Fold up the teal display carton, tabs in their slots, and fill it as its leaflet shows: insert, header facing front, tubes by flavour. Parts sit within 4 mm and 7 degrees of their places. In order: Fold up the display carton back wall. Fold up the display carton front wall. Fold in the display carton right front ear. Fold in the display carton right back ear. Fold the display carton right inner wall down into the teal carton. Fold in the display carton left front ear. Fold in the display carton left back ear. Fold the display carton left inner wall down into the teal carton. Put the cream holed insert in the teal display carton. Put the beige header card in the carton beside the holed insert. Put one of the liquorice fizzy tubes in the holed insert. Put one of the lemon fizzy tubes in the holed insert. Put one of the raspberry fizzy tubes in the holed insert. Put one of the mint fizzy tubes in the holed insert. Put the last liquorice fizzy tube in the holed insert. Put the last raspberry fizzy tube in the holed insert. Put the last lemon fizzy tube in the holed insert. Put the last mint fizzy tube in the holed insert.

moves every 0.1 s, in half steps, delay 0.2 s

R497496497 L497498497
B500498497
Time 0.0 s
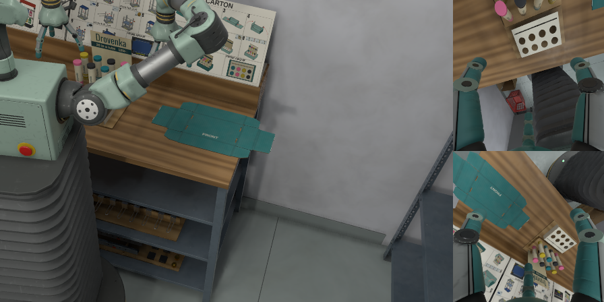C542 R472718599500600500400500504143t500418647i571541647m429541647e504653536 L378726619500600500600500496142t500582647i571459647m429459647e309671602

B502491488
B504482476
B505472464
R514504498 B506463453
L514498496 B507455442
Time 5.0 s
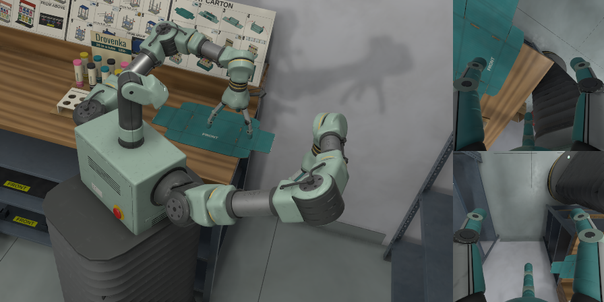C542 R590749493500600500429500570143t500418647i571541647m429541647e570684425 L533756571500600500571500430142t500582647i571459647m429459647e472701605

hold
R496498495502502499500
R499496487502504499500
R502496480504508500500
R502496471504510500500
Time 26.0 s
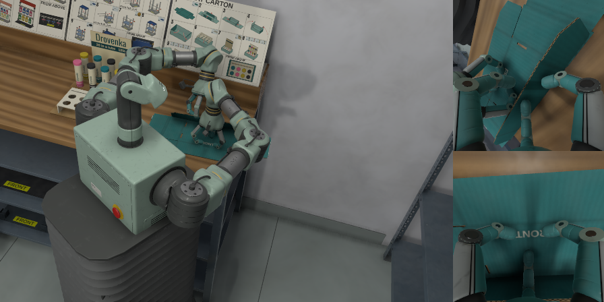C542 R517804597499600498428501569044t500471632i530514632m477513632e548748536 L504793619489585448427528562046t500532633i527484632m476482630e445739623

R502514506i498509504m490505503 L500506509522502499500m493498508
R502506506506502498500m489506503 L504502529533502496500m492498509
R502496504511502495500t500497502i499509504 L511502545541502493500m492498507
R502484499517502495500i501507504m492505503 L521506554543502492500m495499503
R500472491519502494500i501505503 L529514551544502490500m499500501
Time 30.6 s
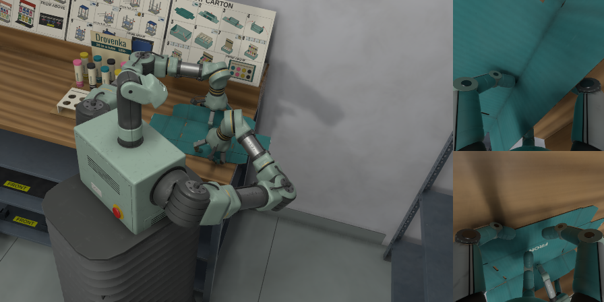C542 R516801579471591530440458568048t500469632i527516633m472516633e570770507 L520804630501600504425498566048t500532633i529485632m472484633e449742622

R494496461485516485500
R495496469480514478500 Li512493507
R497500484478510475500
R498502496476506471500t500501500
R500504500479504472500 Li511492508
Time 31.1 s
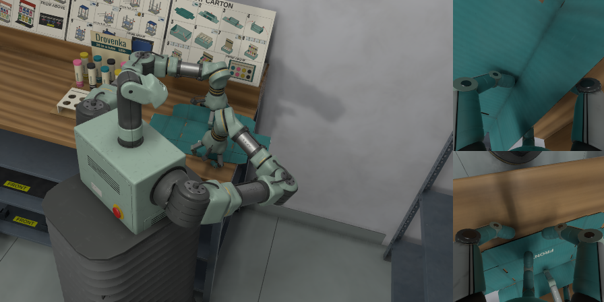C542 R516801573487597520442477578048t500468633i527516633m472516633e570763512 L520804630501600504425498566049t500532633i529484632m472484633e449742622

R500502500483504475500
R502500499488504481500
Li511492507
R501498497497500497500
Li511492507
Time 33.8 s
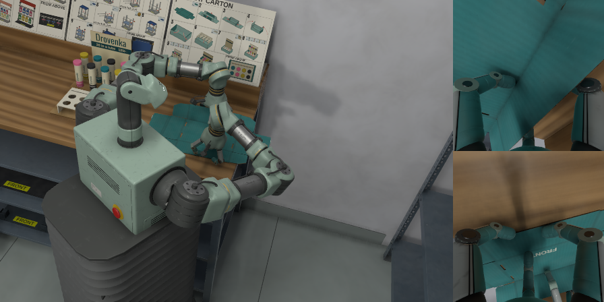C542 R516802580480595526442468575047t500469632i525518633m473516632e569764513 L520804630501600504425498566048t500532633i528484632m472484633e449742622

R499498503513482516500t500500501
R499500503508488508500i502498500
Rt500499501
Rt500499501
hold
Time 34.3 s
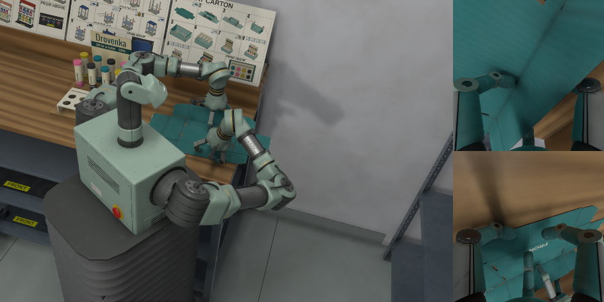C542 R516801580469590530439457567047t500469632i527516632m473516632e570770507 L520804630501600504425498566048t500532633i528484632m472484633e449742622

hold
R500504491499502498500t500499501
R498502481495506493500 Li509493507
R496500467489512490500
R496498460484516483500t500498501
R495496467482514478500t500499500
R496498482480510474500
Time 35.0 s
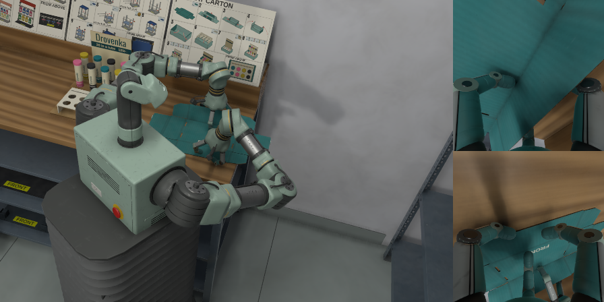C542 R516801577475593527440463571048t500468633i527516632m473516632e571767508 L520804630501600504425498566048t500532633i528484632m472484633e449742622

R498502494479506472500t500501499
R500504500479506472500
R501504502481504476500 Li509492507
R503502501486504482500
R502500499493502490500
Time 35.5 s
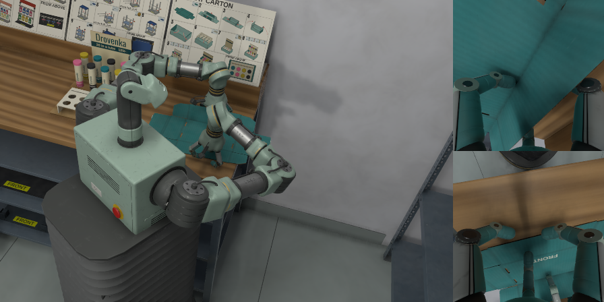C542 R516802573498599512441489580047t500468632i527516632m473516632e567756519 L520804630501600504425498566048t500532633i528484632m472484633e449742622

hold
hold
hold
hold
hold
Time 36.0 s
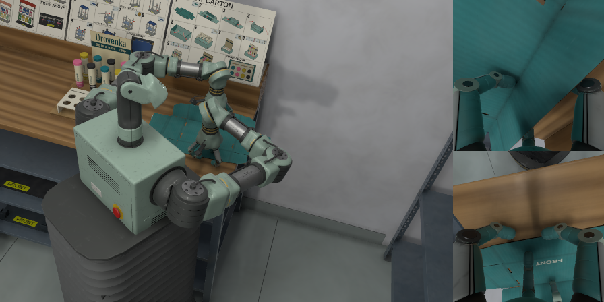C542 R516802573503600509441494580047t500469632i527516632m473516632e565753521 L520804630501600504425498566048t500532633i528484633m472484633e449742622

R498500501
Li509492506
hold
R501498497
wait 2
R503506501
R503512503498500501500
R503514507
R502508510
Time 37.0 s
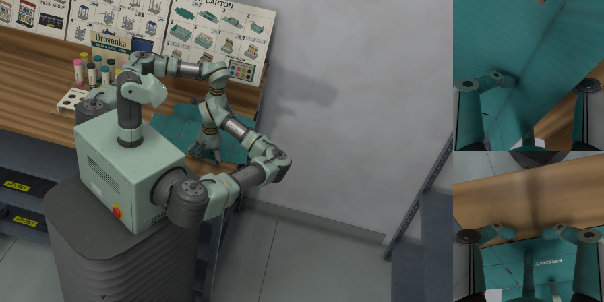C542 R516804574502600509441495580047t500469632i527516632m473516632e565754521 L520804630501600504425498566048t500532633i528484632m472484633e449742622

R504504514
R505500515
R506500513
R504498509t500499501
R502496506504500498500i499503501
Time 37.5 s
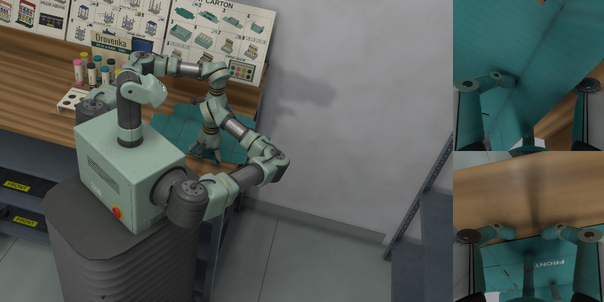C542 R517805577502600507441495580047t500469632i528514632m473516632e564754522 L520804630501600504425498566048t500532633i527484633m472484633e449742622

R502494504506500499500 Li510492506
R502490504512500503500
R501486502517500510500
R501484502522498521500i497504500
R501486502524494529500i496505500
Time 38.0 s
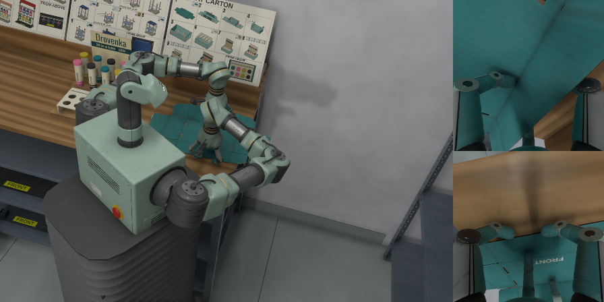C542 R517803578499599515440488579049t500468633i530513633m473516632e565756520 L520804630501600504425498566048t500532633i528484632m472484633e449742622

R502488504522492536500
R502490504520492537500i495506499
R501492506520488531500
R500498504518482521500i498502499
R500498504511484510500i501499500
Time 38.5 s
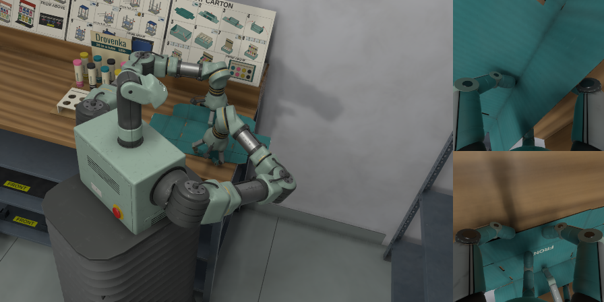C542 R516801579475593527442463572048t500468633i526518632m473516632e570768509 L520804630501600504425498566048t500532633i528484632m472484633e449742622

Rt500502499i502498500
hold
hold
hold
R499502492499504498500
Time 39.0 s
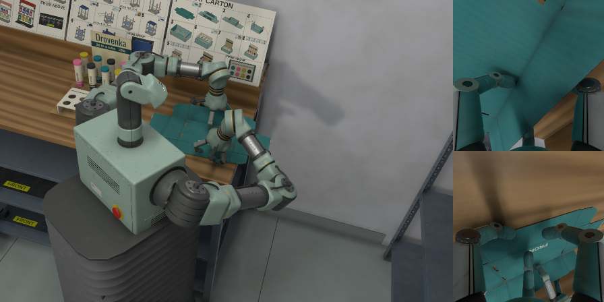C542 R516801579469590529439457567048t500469632i527516632m473516632e571770507 L520804630501600504425498566048t500532633i528484633m472484633e449742622

R496500482495508493500t500500501
R495498469488512488500t500499501
R495496463484514483500
R496496471482514478500
R497500484480510474500 Li509492506
R498502496479508472500
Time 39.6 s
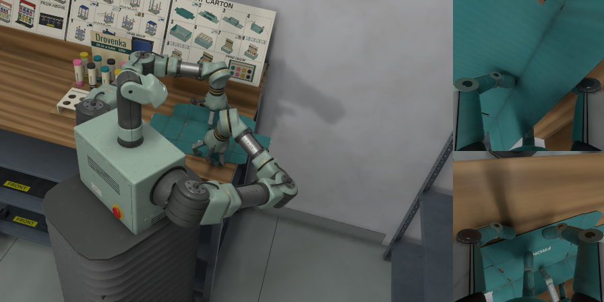C542 R516801574479595525441467574048t500468633i527516632m473516632e571765509 L520804630501600504425498566048t500532633i528484633m472484633e449742622

R500504500477506473500
R500502500481504476500
R502502499486502482500
R502500499493502490500
hold
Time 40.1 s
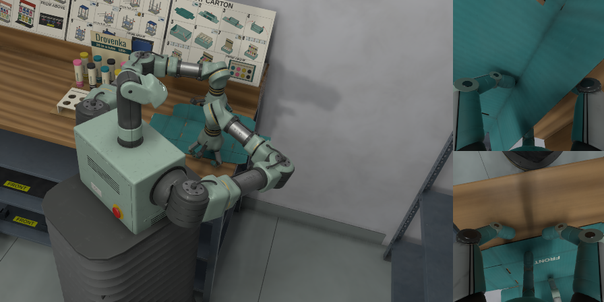C542 R516802573501600509441493580048t500468633i527516632m473516632e566754520 L520804630501600504425498566048t500532633i528484633m472484633e449742622

hold
R499506503
R500516509
R500518511
R503510512
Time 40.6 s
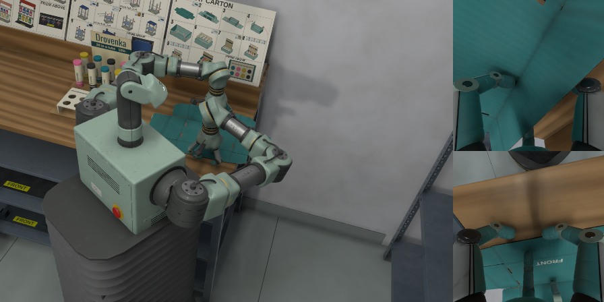C542 R516803574502600508441495581048t500468633i527516632m473516632e565754521 L520804630501600504425498566048t500532633i528484633m472484633e449742622

R505502515
R506500519
R505500515
R503500512502498499500 Li509493506
R503498507504500498500i497502501
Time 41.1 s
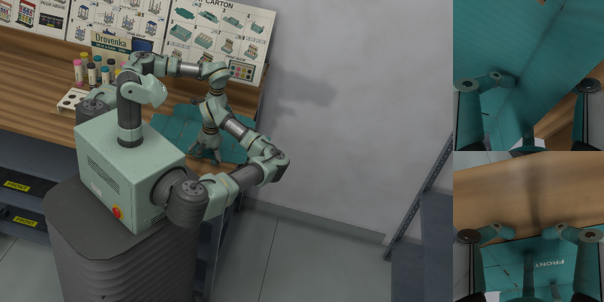C542 R517805577502600508441495581049t500469632i530514632m473516632e563754523 L520804630501600504425498566048t500532633i528484633m472484633e449742622

R502494506506500499500
R503490503512500503500
R502486504518498512500
R502484504522498521500i494504500
R502486504524496529500i494505499
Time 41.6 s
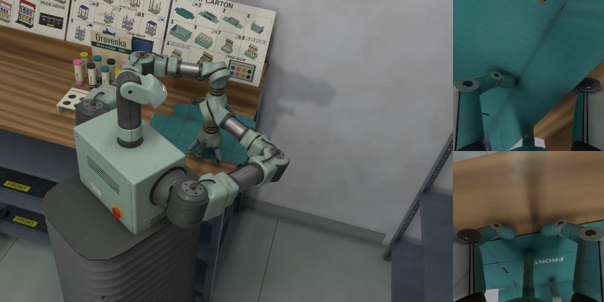C542 R517804578500599513440490579049t500468633i532512633m473516632e565755521 L520804630501600504425498566048t500532633i528484632m472484633e449742622

R502488504524494535500i493506499
R502490506522492536500i493507499
R501492508520486531500
R502496510518482521500i493508499 Li510492506
Ri493509499
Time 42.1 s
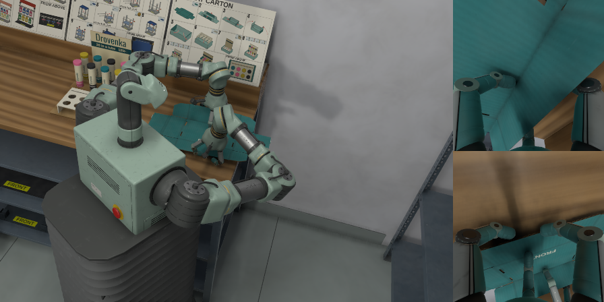C542 R516801579475593528441463572048t500468633i530511633m473516632e570768509 L520804630501600504425498566047t500532633i527485632m472484633e449742622

R501502508506494504500i492509499
Ri492509499
Ri492510499 Li511491506
Ri492510499
Ri491510499
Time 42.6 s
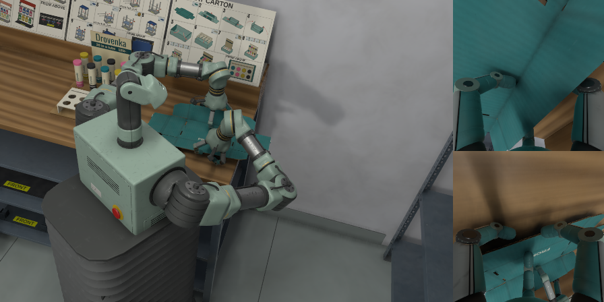C542 R516801579470591529438458566048t500469632i529514632m473516632e571769507 L520804630501600504425498566047t500532633i527485632m472484633e449742622

R501502508504498500500i491510500
R499500513507488497500t500498501 L496514495503498501500
R498500516512476493500 L494514496i512490506
R499498518516468487500i491508499
R497496514517466479500 L494510496t500502503i518487510m497498504
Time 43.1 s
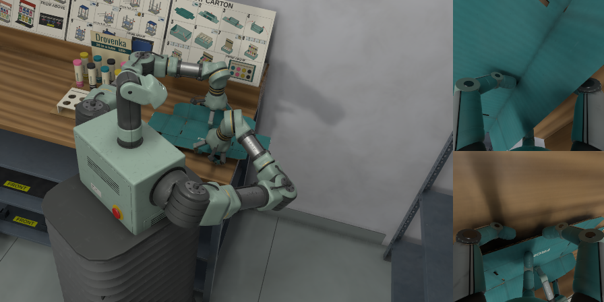C542 R516801579469591529434458562048t500469632i528517633m473516632e571768507 L520804630501600504425498566047t500532633i526485632m472484633e449742622

R496500502514472472500i497501499 L486498502498500501500t500504504i520487510
R495502489511478469500i504495500 L471486508496500502500t500503503i521486510
R500500489508488477500i506494501 L447488508i521488508
Rt500502499i508494502 L432494499
R498496496500498496500t500504499i508495503 L439500476i511496503
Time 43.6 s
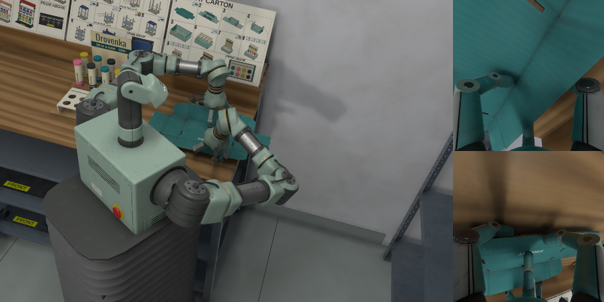C542 R515801580480592533416467542049t500465634i521521630m473516632e572763510 L516801632501600502425499566061t500535637i537475640m469482637e445740623

Ri507496503 L458504459i506500502
R501498497t500506498i506496504 L480514459i502503500
R502496499499500494500i507495504 L491524469t500501501i501504500
R502490504501502487500t500507497i507495504 L496530482i502505500
R502482510501508478500t500507497 L496528491i503504501
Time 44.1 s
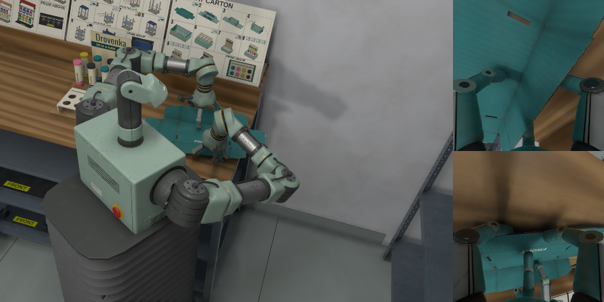C542 R515801580480592533415467542050t500464636i524519631m473516632e572763509 L508802626501600502424500565060t500535637i536477639m469482637e436741625

R502470521501518473500t500508497i508494505 Li504503502m500500501
R505464533503526472500t500510496i509494506 L493522499i504502503
R510462548509534474500i509494506
R513466560514534477500t500513494i507495507 Li506501505
R512472567519526479500t500512494i502499506m501499500 Lm501499500
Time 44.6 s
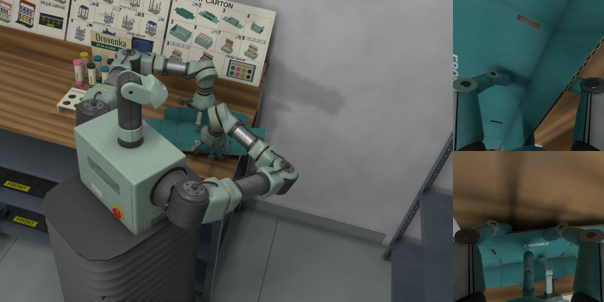C542 R517796584496593536418476553053t500460640i529513629m473516632e569756516 L508803625501600501424500565055t500536638i529483635m468482638e436742625

R512482569522514482500t500513492i495502503m504498498 L496518495i511497507
R512498567524506485500t500515491i493504502m507496497 Li513494507m503497499
R513518566524504485500i493504503 Li515492508m506492500
R514540557519504488500i496501503 Li516491507m508491499
R515552546t500505497m501500500 Li518490508
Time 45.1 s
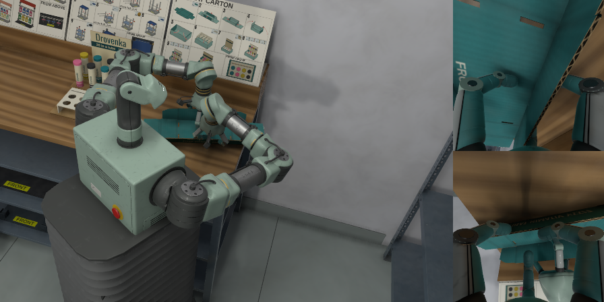C542 R519789596505588548423472558043t500465636i523513627m477513630e565753521 L507803626501600502424499565053t500536637i525487635m463488638e436742625

R516554526504504489500t500497500i510497507m494504503 Li519489508m510490499
Ri515495509 Li518491508m508494499
R505512487497500493500i519493510 Li518491508m508493499
R499492472494500496500i521490509 L499514492i517492507m507494498
R493476459486500497500i522489507m499500500 L498502505503502501500i516492507
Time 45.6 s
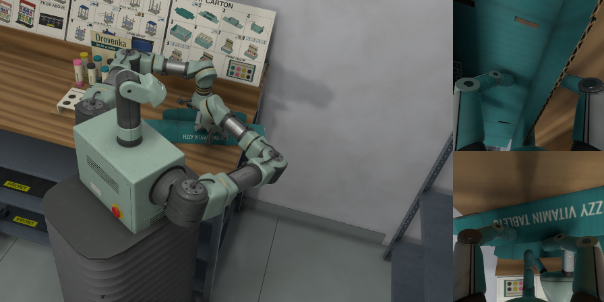C542 R521794605509584554423471557045t500469632i514526628m474515632e563757522 L507803627501600501424500565056t500536638i531482636m468482638e437742625

R490466452480500500500i521489505 L501484523501502502500
R489456444478498501500i521489504 L505456541i511495506m503498499
R491456443479496502500t500500501i511492503 L507428547t500497498i494505497m502506496
R502466454487488510500t500502500i499497500m503498499 L507408532502498499500t500495495i482510491m500508496
R515478465492482517500t500504499i487498495m507496497 L501414506502494499500t500493495i482510490m500507497
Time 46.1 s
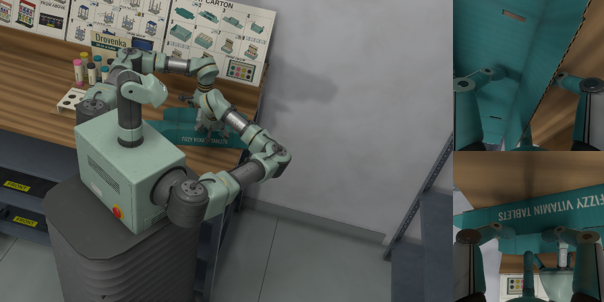C542 R520786597508589545424476560047t500469632i529513633m473516632e565747523 L508799631500600500425500566066t500536638i546474643m474476636e438737625

R529490472495476524500t500507497i484496492m511494495 L495442478502486499500t500494497i488507494m502505499
R536492471497472528500t500499500i500503500m498501501 L493470459502478499500t500499503i497501501m504504499
R538492472498470529500t500497501 L489492444500468500500t500496500i489506496m514509493
R536492473496470530500 L488500433498460501500t500503500i498501499m501501500
R535492474496470530500 L485502426498454501500t500500498
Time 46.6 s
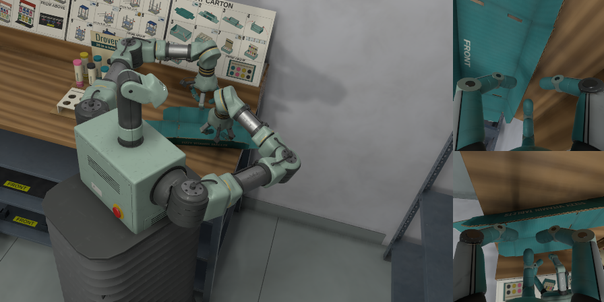C542 R525783589485591539419466547039t500471632i523513631m477513631e573751512 L508785629500600501417500556037t500528635i524486634m480488631e437731625

R535492474496472530500 L485504426500454500500t500499499
R536492473498472531500 L486506432500458500500
R536492473498472531500 L489516439500466500500
R537492475498470529500 L492540457498476501500
R535494476498470529500 L494564472498484501500
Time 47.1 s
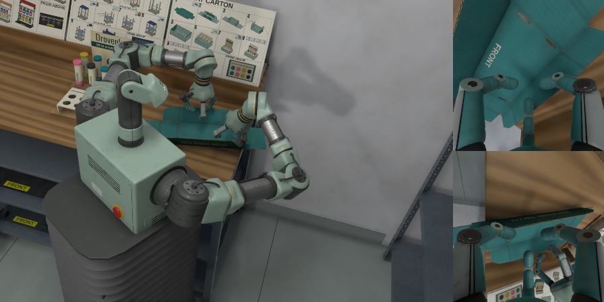C542 R531781584459586531420450532045t500470632i526515632m474515632e578756503 L505787615500600501404500528037t500527633i523487632m478487632e436736625

R533494477498472529500 L497572488
R532494478497474528500 L498560494
R524494481496478521500 L499534498
R518494486498484516500
R507496491
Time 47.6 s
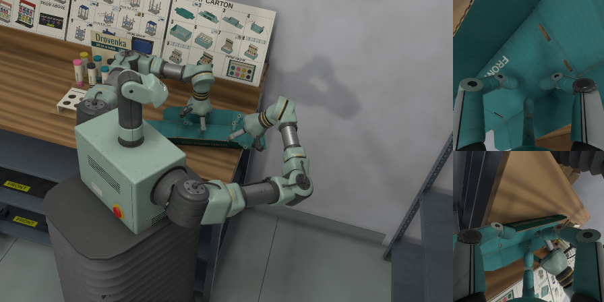C542 R538780579435574517428433516045t500470632i526515632m474515632e580756501 L504800610500600500402500519037t500526633i523487632m478487632e435745624

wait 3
L499498498
hold
hold
L499498498
hold
hold
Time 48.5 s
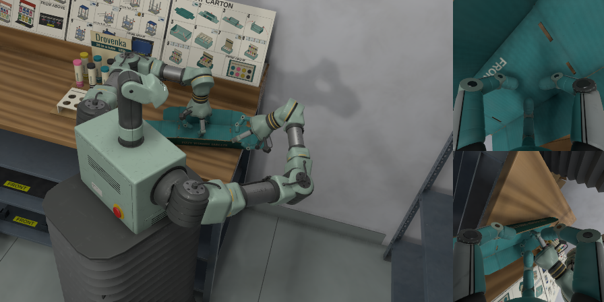C542 R540779577431571513431429513045t500470632i526515632m474515632e580755501 L504801610500600500402500519037t500526633i523487632m478487632e435745624

L499498498
R500498496 L501498497
L503498497 B500499502
R503498492500502500500 L505498496502502499500 B500499504
R504498489 L507498495502504499500 B501498506
R506496489500504500500 L510496493 B501498508
R506496489500504500500 L513496494500504500500 B501498509
R509498485500506500500 L517498493500504500500 B500497511
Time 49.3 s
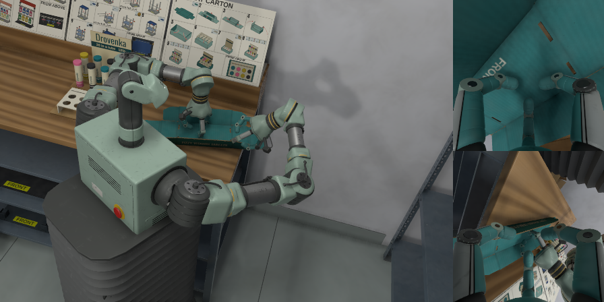C542 R540779577430571513431429513045t500470632i526515632m474515632e581756501 L504801611500600501402500519037t500526633i523487632m478487632e435745624

R508498483502506499500 L516498491500506500500 B501497512
R510498483502506499500 L518498490500506500500 B501496514
R514496481500508500500 L519496489500508500500 B501496515
R514498481500508500500 L522498490500508500500 B501496516
R514498477500508500500 L524496490500508500500 B502496518
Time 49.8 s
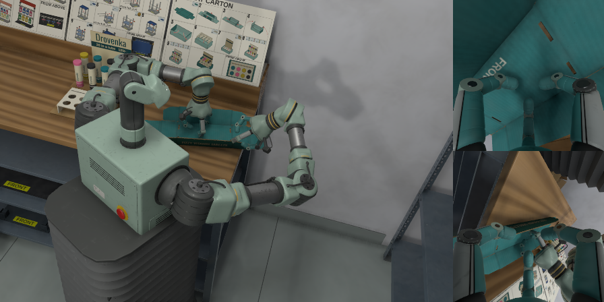C542 R540779577431571514430429513045t500470632i526515632m474515632e584757501 L504801610500600500402500519037t500526633i523487632m478487632e435745621

R514498477500508500500 L526496489500508500500 B502495519
R514498477500508500500 L526498489500508500500 B501494520
R517496475500510500500 L529498485500510500500 B501494521
R517496473500510500500 L529498485500510500500 B502495522
R519498472500510500500 L531496486500512500500 B502494523
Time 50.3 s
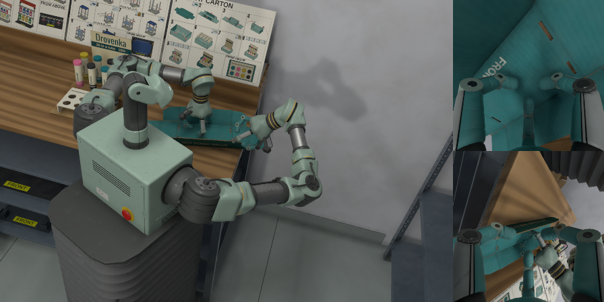C542 R540779577431571514430429513045t500470632i526515632m474515632e588759502 L504801610500600500402500519037t500526633i523487632m478487632e434745618

R517500473500510500500 L532498488500510500500 B502494524
R519498472500510500500 L534498487502512499500 B502494525
R520496470500512500500 L534496483502512499500 B502494525
R520496470500512500500 L533496486500512500500 B502493525
R520496470500512500500 L533496486500512500500 B502493526
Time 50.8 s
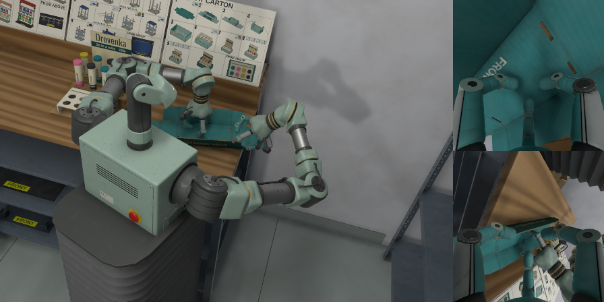C542 R540779577431571514430429513045t500470632i526515632m474515632e593761504 L504801610500600500402499519037t500526633i523487632m478487632e434744614

R521498469500512500500 L535498485500512500500 B502493527
R520500470500512500500 L535498485500512500500 B502493527
R520498470500512500500 L535498485500512500500 B502493526
R520498470500512500500 L535498485502512499500 B502493526
R520496470500512500500 L535498485502512499500 B502493526
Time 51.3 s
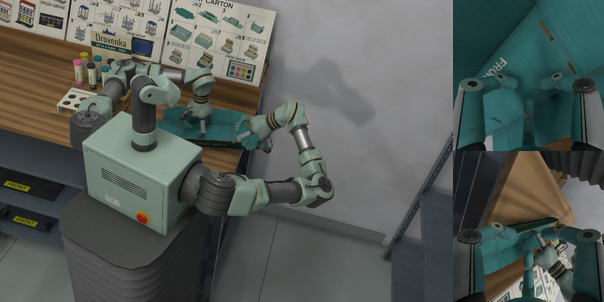C542 R540780577431571514430430513045t500470632i526515632m474515632e599763505 L505801610499600500402499519037t500526633i523487632m478487632e434744609

R520498470500512500500 L533498486500512500500 B502493526
R518498470500510500500 L533496486500512500500 B502494526
R519498472500510500500 L533498486499512498500 B502494525
R518498470500510500500 L531496486499510498500 B502494525
R517496473500512500500 L531498486499510498500 B502494524
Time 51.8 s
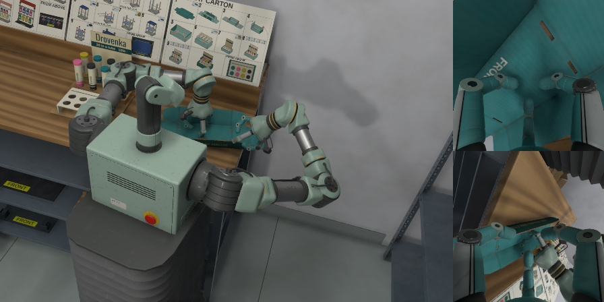C542 R540780577431571514430429513045t500470632i526515632m474515632e604764508 L505801610499600500402499520037t500526633i523487632m478487632e435743604

R517496473500510500500 L529496487500510500500 B502494523
R515496474500510500500 L529498487502510499500 B502494522
R516498476500510500500 L528498488500510500500 B502494521
R514498477500510500500 L526498489500510500500 B502495520
R512498477500508500500 L523498488500508500500 B501495519
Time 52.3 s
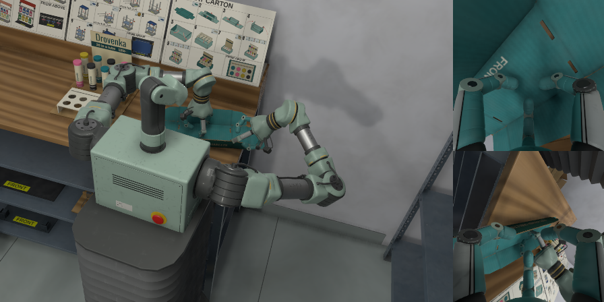C542 R541780577431571514431429514045t500470632i526515632m474515632e609764509 L505801610499600500402499520037t500526633i523487632m478487632e435743600

R513498479500508500500 L521496489502508499500 B501495518
R511496480500506500500 L519498489502508499500 B501496517
R512496482500506500500 L518496492500508500500 B502496515
R508498483500506500500 L517498493500506500500 B501496514
R507498486500506500500 L515498494500506500500 B501497512
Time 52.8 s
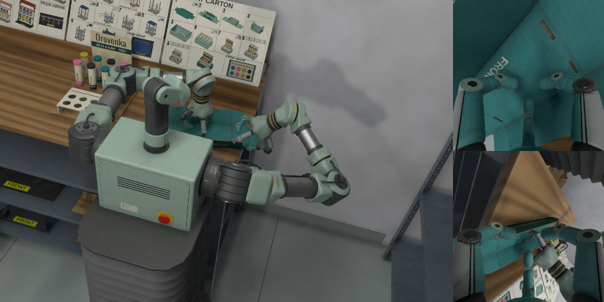C542 R541779577431571514431429513045t500470632i526515632m474515632e612764511 L505801610499600501402499520037t500526633i523487632m478487632e436742597

R507498486500506500500 L514498492 B501498511
R503496488 L509496492499504498500 B501498509
R502498490500504500500 L507498495 B500498508
R503496492 L507498495500502500500 B500498506
R501498493 L505498496500502500500 B500499504
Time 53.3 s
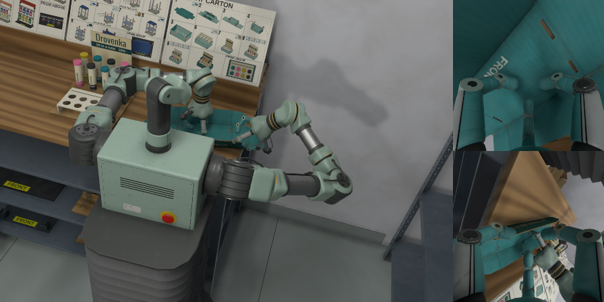C542 R540780577431571514431429514045t500470632i526515632m474515632e614763512 L505801610500600500402500520037t500526633i523487632m478487632e436742596

R500496496
hold
hold
L486502493500488500500
L476508489500474500500
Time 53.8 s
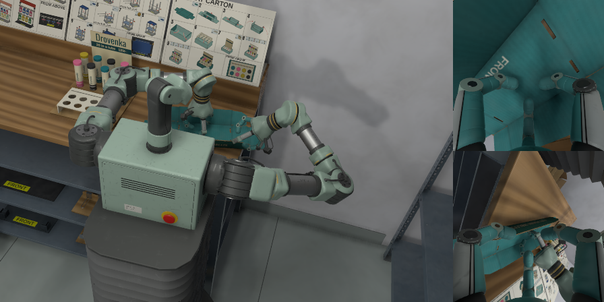C542 R541779577431571514431429514045t500470632i526515632m474515632e615763512 L505801610500600500402500520037t500526633i523487632m478487632e436742595

L466512487500464500500
R497498499500498500500 L467514488499466498500
R498502510500488500500 L475514493499476498500
R501506522500476500500 L487514495
R503510532500466500500 L497512497
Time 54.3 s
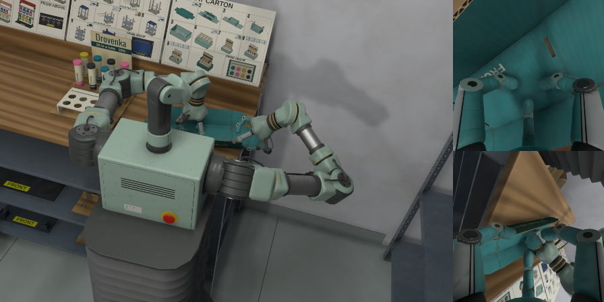C542 R541780577430570513431429512045t500470632i526515632m474515632e615763513 L500804608500600500400500498037t500526633i523487632m478487632e430746595

R505512533499466498500 L499514498
R503522523499476498500 Li500500501
R500532511 Lm499499501
R499546507 Lt500500502m499499502
R498550516
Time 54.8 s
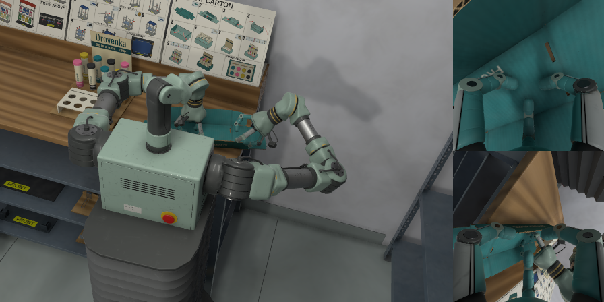C542 R542784582429571498429429498045t500470632i526515632m474515632e611763522 L500805608501600500400501497037t500527631i523487631m478487631e430747595

R499532548
R499508579 Li500499502
R488492588 Lt500500502
R474490577 Lm498498502
R457486542 L497514497
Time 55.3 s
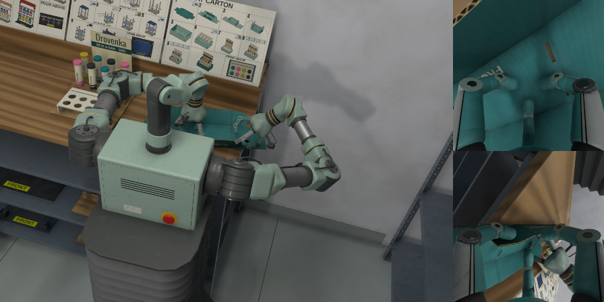C542 R541790594429571498429429498045t500469632i526515632m474515632e606764530 L500804608500600500400500497036t500526632i523487632m478487632e430747595

R446480512 Lt500500502i500499502m498498502
R439482485t500501500 Li500499503m498498503
R438488472
R442502466 Lt500501503
R445512465
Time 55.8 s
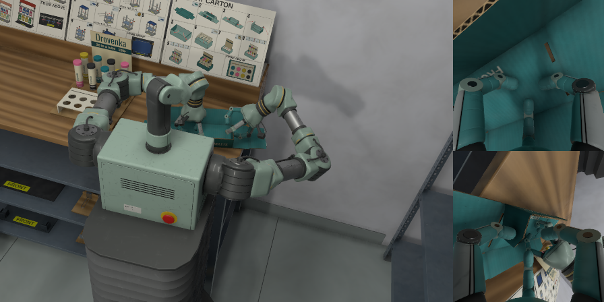C542 R529787596430571498429430498045t500469633i526515632m474515632e601765537 L500804608500600500400500497036t500526632i523487632m477487632e430747595

R457522466t500501500 Lt500501502
R468520470 Lm498497502
R485492491
R496456511
R505428522 Lm497497502
